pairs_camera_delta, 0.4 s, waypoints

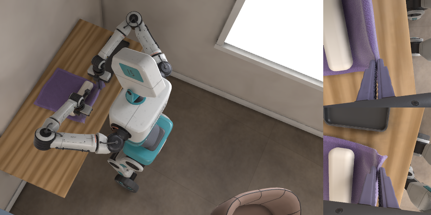R -381 -129 1956, -13 47 87, 91 40 -8, 6. L -459 45 1869, -7 33 94, 91 40 -8, 4. Base. Camera 1863, 12 -40 -91

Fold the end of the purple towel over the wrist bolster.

R: position x=-62 y=-37 z=-12 rotation rx=-3.5 ry=+2.8 rz=-1.7 grip=-1 | L: position x=-62 y=-37 z=-16 rotation rx=+0.0 ry=+3.8 rz=-1.6 grip=-2 | base forward=+0 left=+0 turn_left=+0.0
